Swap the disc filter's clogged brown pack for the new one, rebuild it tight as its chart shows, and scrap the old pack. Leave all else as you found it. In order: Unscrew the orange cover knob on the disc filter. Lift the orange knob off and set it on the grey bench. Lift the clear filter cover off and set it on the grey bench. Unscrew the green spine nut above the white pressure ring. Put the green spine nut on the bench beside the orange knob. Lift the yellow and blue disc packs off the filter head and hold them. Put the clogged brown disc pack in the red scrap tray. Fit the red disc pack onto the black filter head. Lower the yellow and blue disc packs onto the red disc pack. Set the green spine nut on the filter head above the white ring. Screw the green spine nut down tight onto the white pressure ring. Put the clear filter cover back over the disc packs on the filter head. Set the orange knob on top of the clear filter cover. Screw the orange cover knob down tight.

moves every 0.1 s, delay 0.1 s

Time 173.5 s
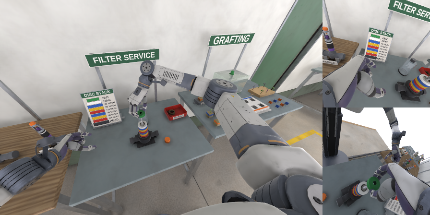C541 R474599354500600500452500413034t515523624i524572625m506571625r490543556l478542551e550558339 L417615322559564549564501423049t515497624i515410626m506457574r490460566l479461560e368584204

R500500500500448500500e448485494 Le500500500
R500500500500448499500e450475491
R500499500501449499500e455465489
R500499500501450500500e460459486
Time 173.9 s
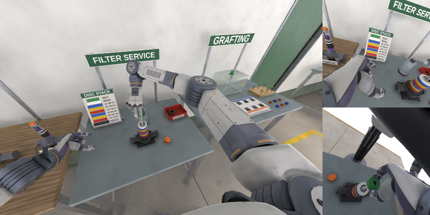C541 R473599354499600499508499400034t515523624i524572625m506571625r490543556l478542551e535554337 L417615322559564549564501423049t515497624i515410626m506457574r490460566l479461560e368584204

R500499501501452500500e466461484
R501499501501451500500e473466485
R501500501500456500500
R500500500500473500500
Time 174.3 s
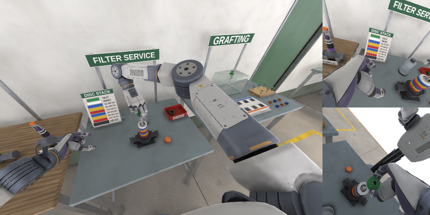C541 R473599354500600500567500426034t515523624i524572625m506571625r490543556l478542551e522540331 L417615322559564549564501423049t515497624i515410626m506457574r490460566l479461560e368584204

R500501500500489500500
R500500501e497495498
Re497497499
Rt503516497
